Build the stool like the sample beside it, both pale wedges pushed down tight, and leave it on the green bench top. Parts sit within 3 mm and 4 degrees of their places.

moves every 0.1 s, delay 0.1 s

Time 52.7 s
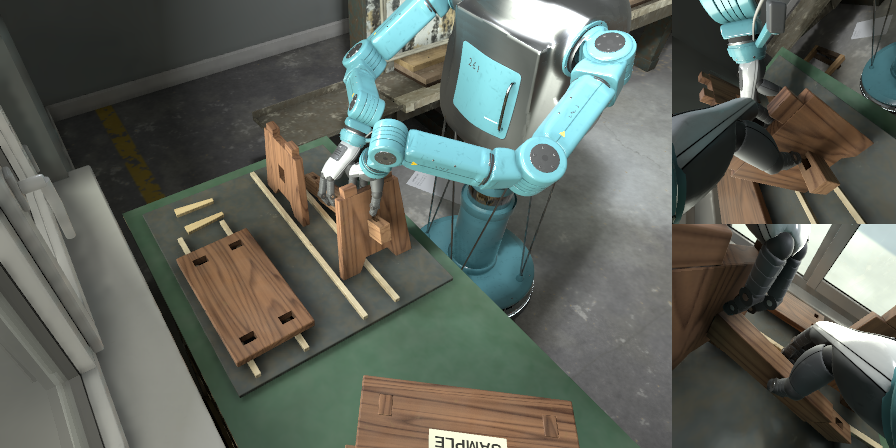C546 R504718480512597480417499445026t514525624i521566626m504566625e521683576 L517702457506597478548478415019t517473625i523439626m504439625e593660440

Rt500496500i500506500m500505500 Lt499504500i500494500m500495500
Rt500491499i500511499m500510500 Lt499510499i499488499m500490500
Rt501493500i500509500 Lt499511499i499486499m500487500
Rt501496500i500505500m500505500 Lt499506500
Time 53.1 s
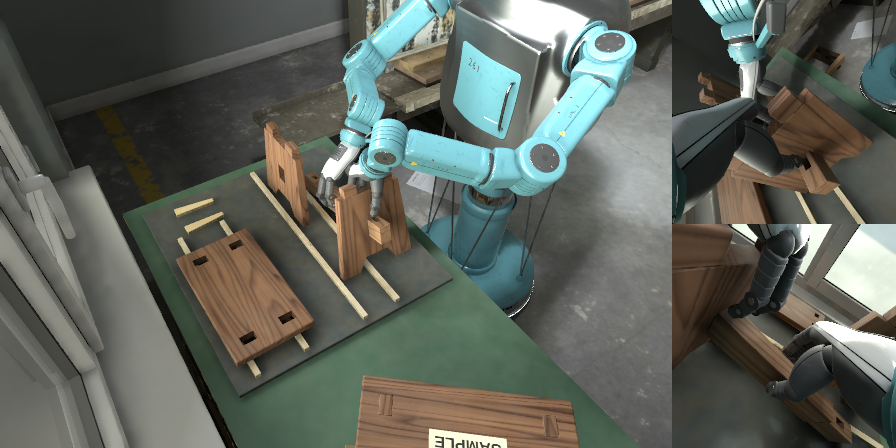C546 R504719480512597480417499445043t514518624i521576625m504575625e521683576 L517702457506597477548478415037t516481624i522429625m504429625e593660440

Li499495500
hold
R500498500t500501500 L500499500
R498487503 L499492502
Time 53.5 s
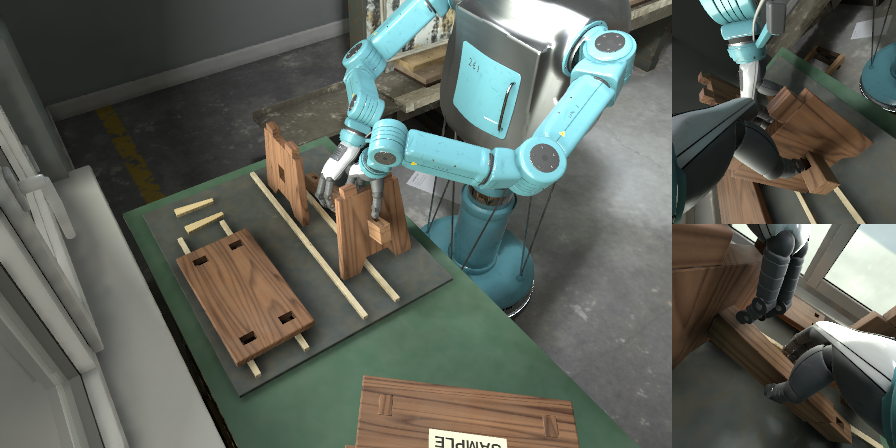C546 R504718480512597480417499445045t515517624i521577626m504576625e521683576 L517702457506597477548478415044t515483624i521424625m504424625e593660440

R496473506 L497481503
R493462510500500501500 L497466507
R491455513501500501500 L497456511
R488453517503500502500 L498459512499494501500
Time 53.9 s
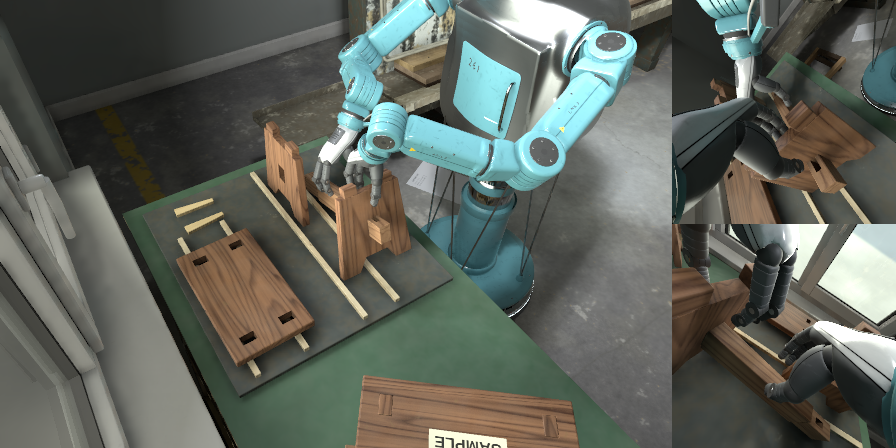C546 R502704483511597480417498445044t515517624i521577626m504576625e517678578 L516689460506597478548478415044t515483624i521424625m504424625e590654441

R486453520505500502500e482473503 L499469511498488503500
R485454521506500503500 L501482508498484504500
R484455520506501503500 L501491507498482505500
R480460519506501503500 L502496506497482505500
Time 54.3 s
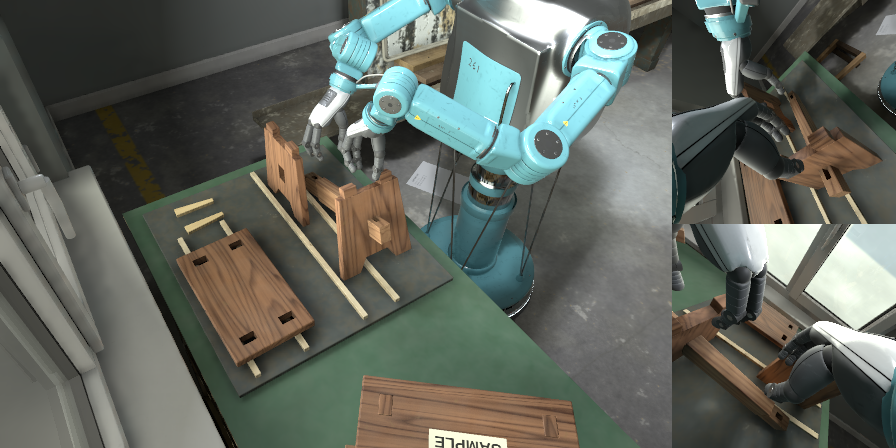C546 R496684492507599487416499445044t515517624i521577626m504576625e510667579 L516679464505597476566478428044t515483624i521424625m504424625e591652438

R474467516506501503500 L502496506497482505500
R467481510506500503500 L501496507498482505500
R464495504505500503500 L501496507498483505500
R465503500504501502500 L501496506498483505500e503497497
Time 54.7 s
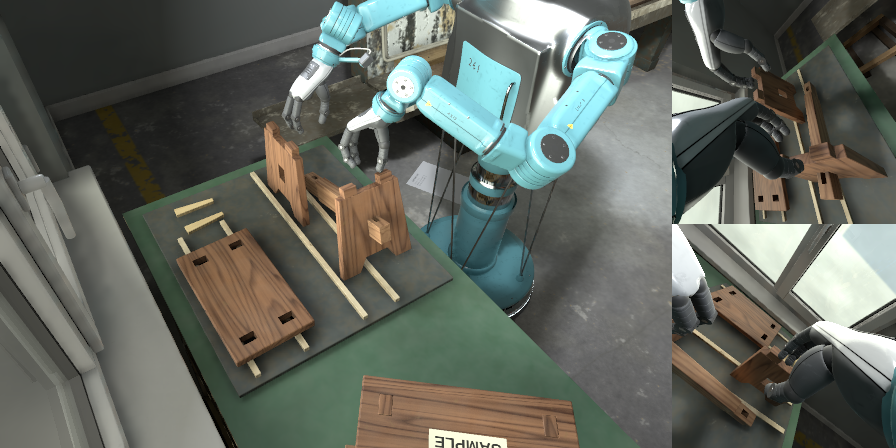C546 R482675498503600495416500446044t515517624i521577626m504576625e507659579 L517678467505596473584482449044t515483624i521424625m504424625e594653437

R468504499503501502500 L502495506498482505500e500496499
R473504499502500502500 L502495506497482505500
R477503499502500502500 L501496506497482505500
R486503500 L501496507498482505500
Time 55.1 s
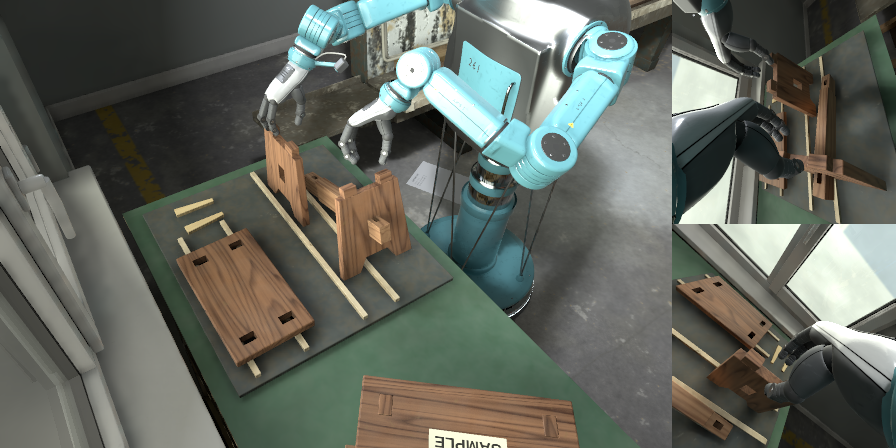C546 R470677498501600500416501446044t515517624i521577626m504576625e507656577 L518676469505596471596487474044t515483624i521424625m504424625e593652437

R495501500 L501496506498482505500
R499500500500500501500 L502495506497482504500
L501495507497483504500
L501496507498483505500
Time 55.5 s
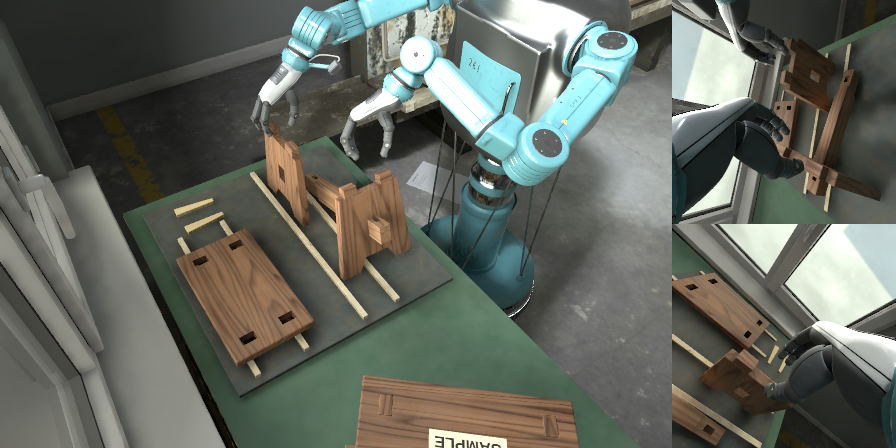C546 R469677498500600500416500446044t515517624i521577626m504576625e507655577 L518674472506595469600494500044t515483624i521424625m504424625e590651440

L501496507498482505500
L502495506497482505500e489491508
L501495506497482505500e489484507
L501496506497482505500e488483509
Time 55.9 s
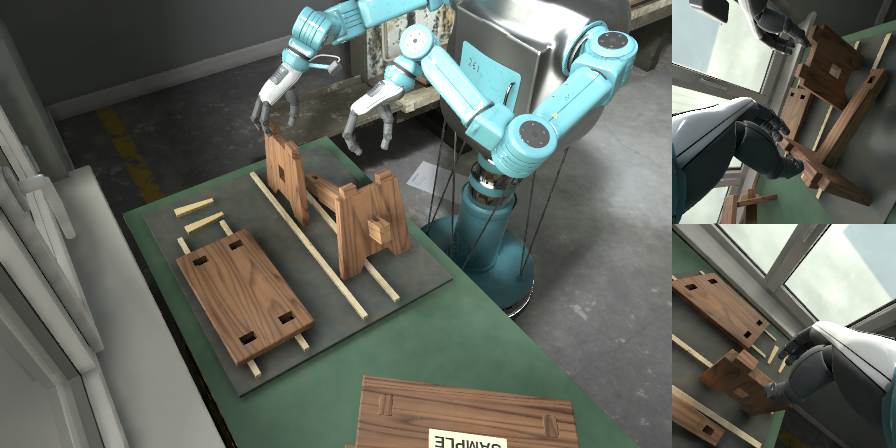C546 R469677498500600500416500446044t515517624i521577626m504576625e507655577 L519672474507594467597502526044t515483624i521424625m504424625e585648444

L501496506497482504500e488483510
L501497506498483504500e488484511
L500501505498483504500e489486511
L494517500499488501500e492489508
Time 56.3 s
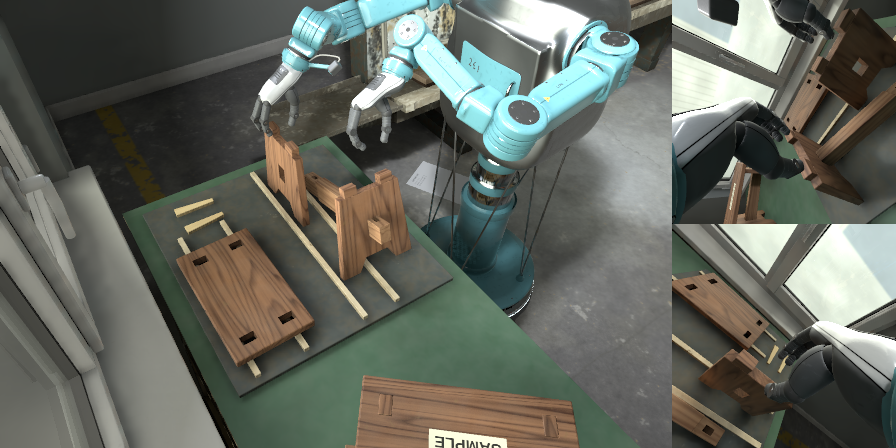C546 R469677498500600500416500446044t515517624i521577626m504576625e507655577 L519671477510594466586509550044t515483624i521424625m504424625e580641448

L488534493500494498500e497492503
L487542489501498496500e499497501
L488540489502501496500e500506501
L489535491502502497500e500513501
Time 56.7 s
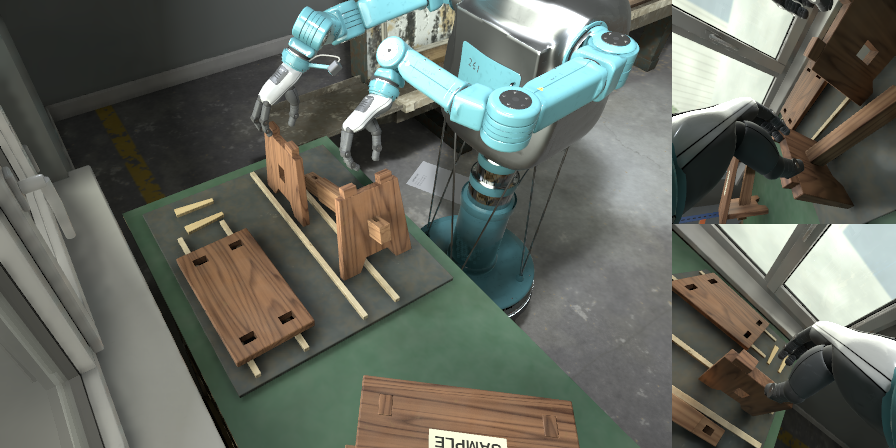C546 R469677498500600500416500446044t515517624i521577626m504576625e507655577 L515686473516593467584505554044t515483624i521424625m504424625e579640450

L490531492502502497500e500514502
L491527493501502497500
L493522494501501498500
L496514497
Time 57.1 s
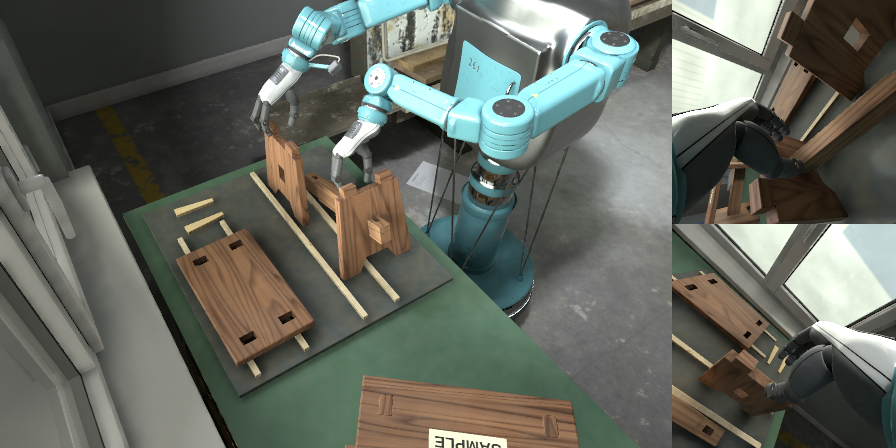C546 R469677498500600500416500446044t515517624i521577626m504576625e507655577 L511698470519593469585500553044t515483624i521424625m504424625e579646451

hold
hold
hold
hold
hold
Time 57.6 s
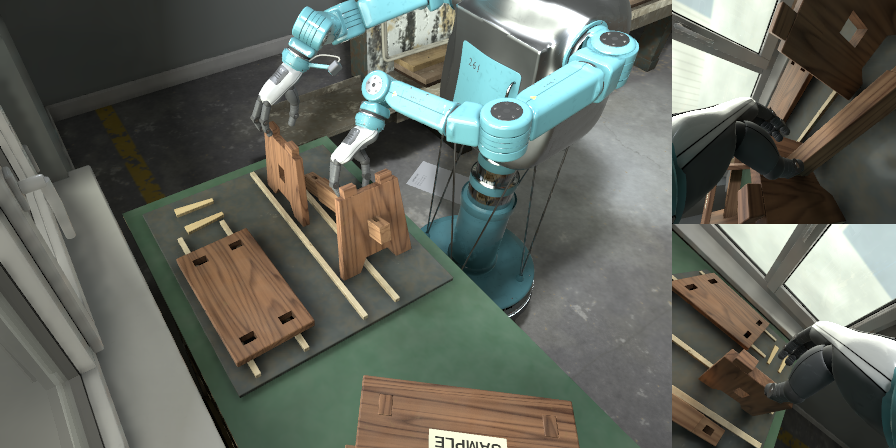C546 R469677498500600500416500446044t515517624i521577626m504576625e507655577 L510700470519593469585500553044t515483624i521424625m504424625e579646451

R501499501
hold
hold
hold
R501511500 L502507498500501499500
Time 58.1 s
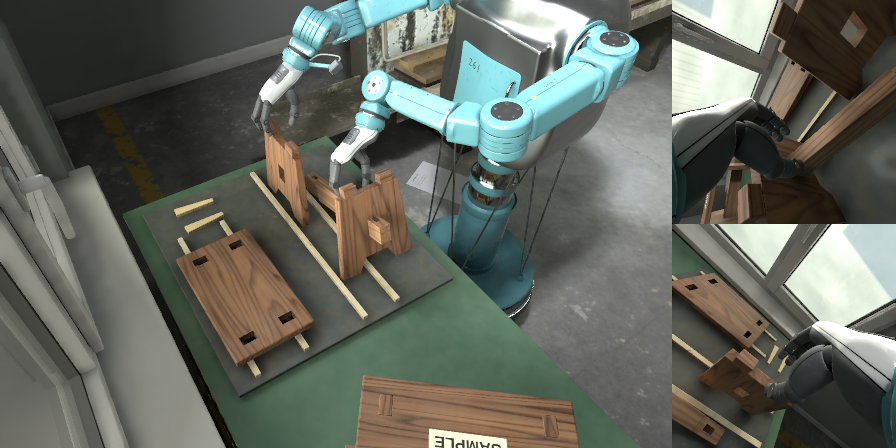C546 R469677498500600500416500446044t515517624i521577626m504576625e507655577 L510699470519593469585500553044t515483624i521424625m504424625e579646451

R501523500 L504514495
R501530500 L504518493
R500529500 L504517494
R500527500 L503515495
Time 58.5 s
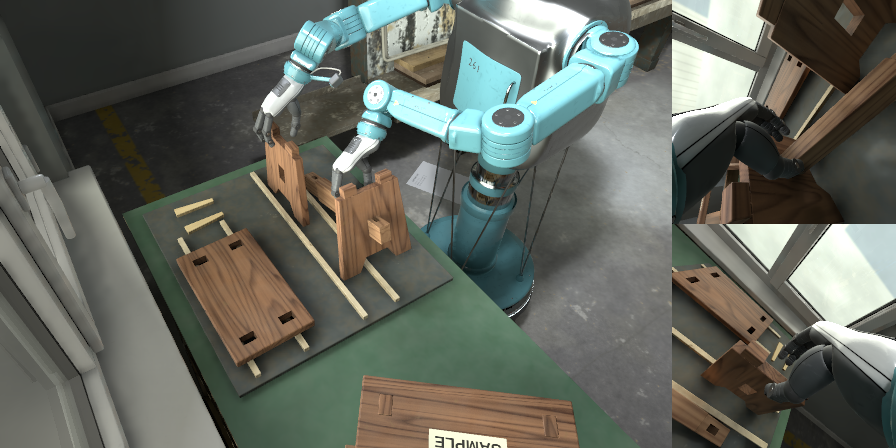C546 R470688498500600500416500446044t515517624i521577626m504576625e508661579 L512706468520593469585499552044t515483624i521424625m504424625e580650450

R500525500 L503514496
R500522500e502508504 L503512495
R500519500e501506503 L503511496
R500515500 L502509498
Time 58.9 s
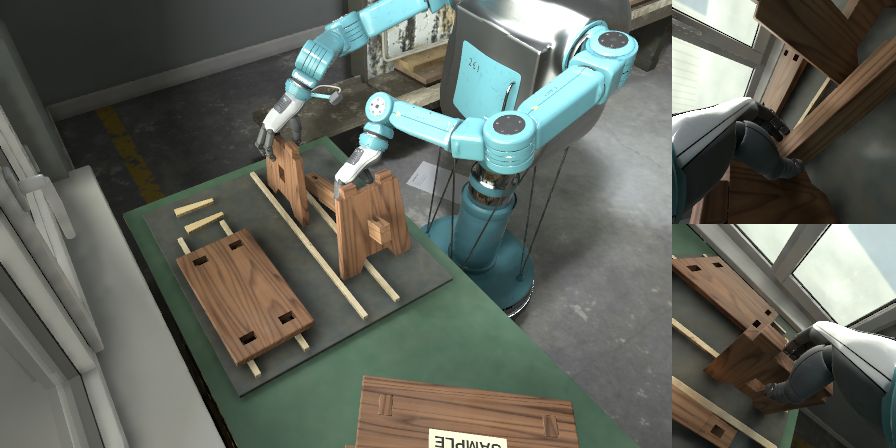C546 R469697498500600500416500446044t515517624i521577626m504576625e509665580 L513711466520593469585499552044t515483624i521424625m504424625e582653449

R501512500 L501507498
R500506500 L501504498
R500502500
hold
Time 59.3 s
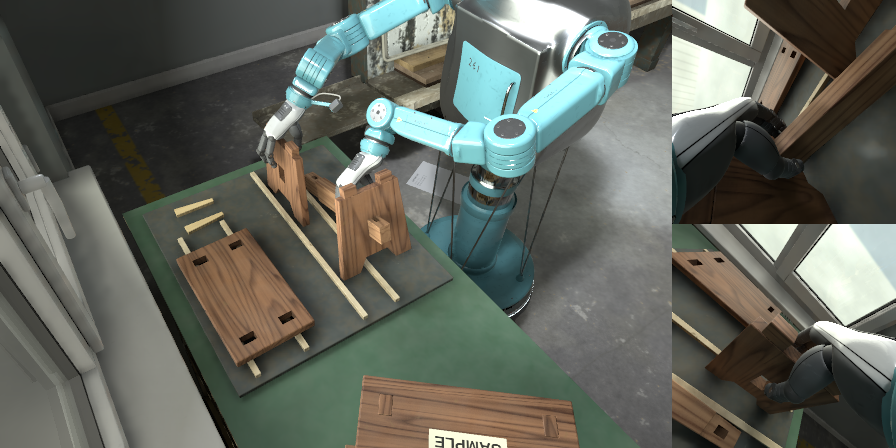C546 R470700498500600500416500446044t515517624i521577626m504576625e510667581 L514713465520593469585499552044t515483624i521424625m504424625e582654448

hold
Rt500503500i500496500m500498500 Lt500496500i500503500m500503500
Rt500505500i500494500m500495500 Lt500493500i500505500m500505500
Ri500494500 Li500505500
Rt500504500i500494500m500495500 Lt500495500i500505500m500505500
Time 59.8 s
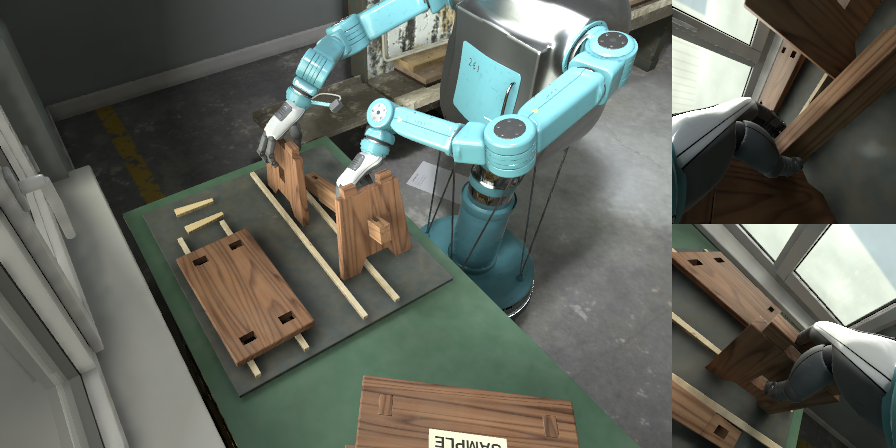C546 R470700498500600500416500446036t515521624i521572626m504572625e510667581 L514713465520593469585499552034t516477625i521428625m504428625e582654448

Rt500504500i500494500m500496500 Lt500496500i500505500m500505500
Rt500504500i500494500m500496500 Lt500496500i500505500m500505500
Rt500504500i500494500m500496500 Lt499496500i500505500m500505500
Rt500504500i500494500m500496500 Lt499495500i500505500m501500500
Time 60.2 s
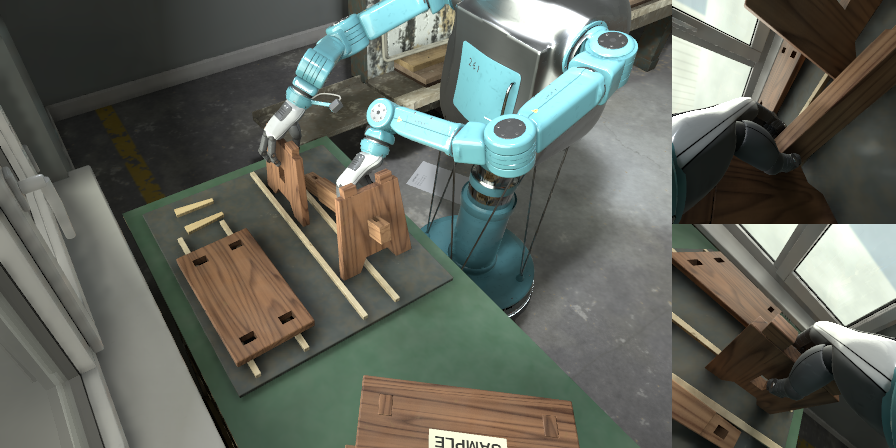C546 R470700498500600500416500446025t515525624i521564626m504567625e510667581 L514713465520593469585499552026t515474625i521433626m504433625e582654448

Rt500504500i500494500m500496500 Lt500490498i500506499m500503499
Rt500504500i500498499m500495500 Lt502480494i499512496m500506498
Rt500505500m500495500 L500500500t503472489i499518493m500510496
Rt500499500m500495500
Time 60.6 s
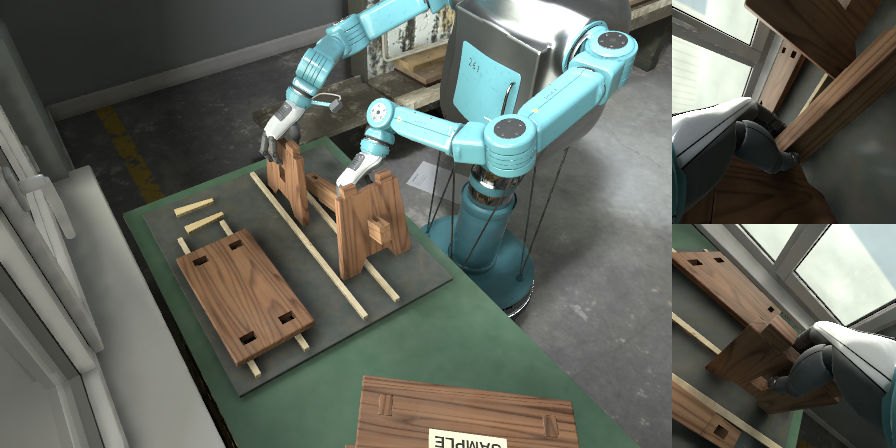C546 R470700498500600500416500446018t515529625i521562625m504562625e510667581 L514713465520593469585499552023t515471624i521434625m504433625e582654448

Rt500501500m501500500 Lt503472489i499520493m501512496
Rt501511497i500493498m500498499 Lm501511496
Rt502524492i500487495m500495497
Rt503529488i499482493m500491496
Rt503527489i499482493
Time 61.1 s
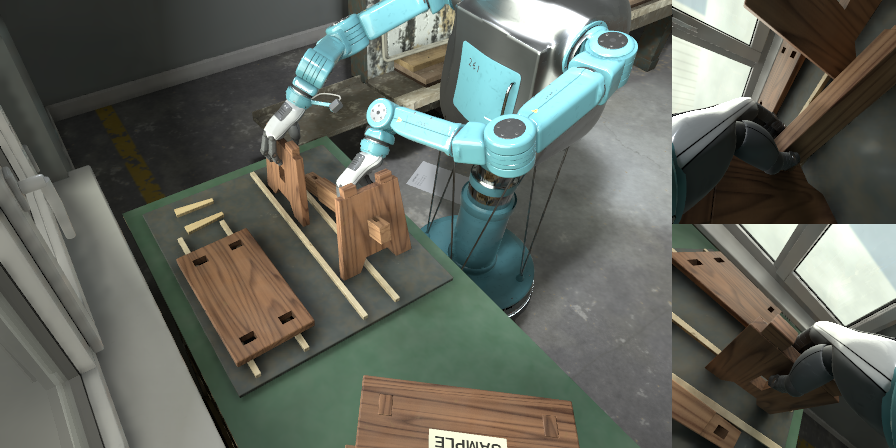C546 R470700498500600500416500446014t515532624i521561625m504561625e510667581 L514713465520593469586499552022t515471624i520435625m504434625e582654448

Rm501491496
Rt503526490
hold
hold
R500485500 L504487494e503490493
